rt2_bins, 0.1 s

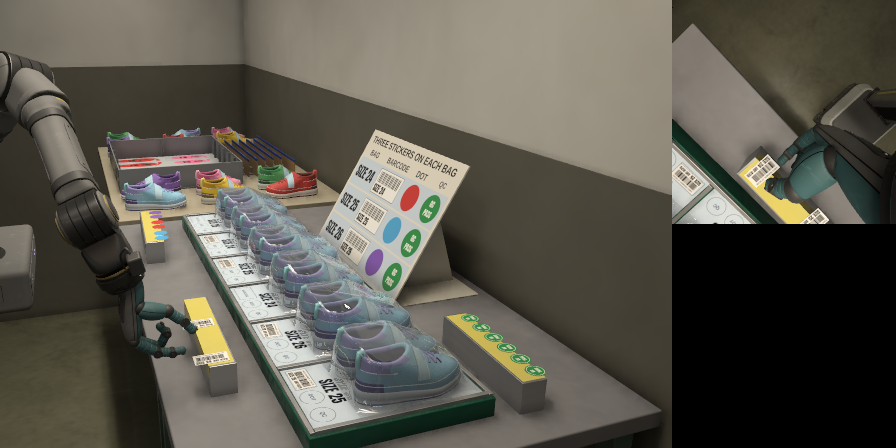R 387 -434 58, 87 -2 -49, -49 0 -87, 11, tips 12 23 104, 13 56 105, 5 36 62. Base. Camera 261 -1314 505, 36 88 -30, 93 -37 1

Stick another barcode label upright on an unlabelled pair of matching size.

0 130 128 122 128 128 128 220 128 128 128 128 128 128 128 128 128 128 128 128
